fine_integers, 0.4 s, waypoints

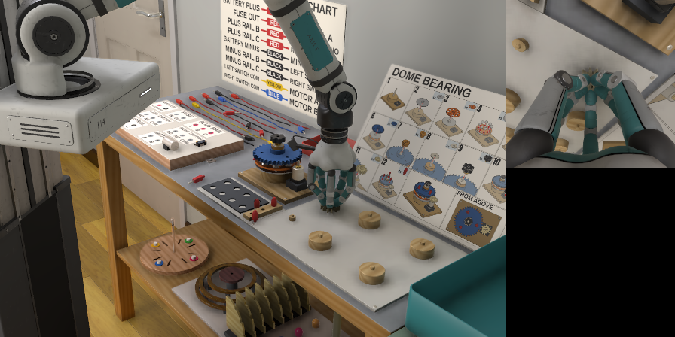R 523 321 20, 0 0 -100, 91 41 0, 12, tips 0 -14 147, 13 -4 147, 8 12 147, -8 11 147, -12 -4 147. Base. Camera 686 -938 682, -24 87 -42, 96 27 0
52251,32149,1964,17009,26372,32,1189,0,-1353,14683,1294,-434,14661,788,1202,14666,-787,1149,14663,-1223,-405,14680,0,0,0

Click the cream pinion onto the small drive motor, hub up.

52265,32194,2703,17010,26372,37,0,0,-14,13897,-370,119,13526,-256,-401,13501,238,-360,13519,567,172,13468,-2,0,0
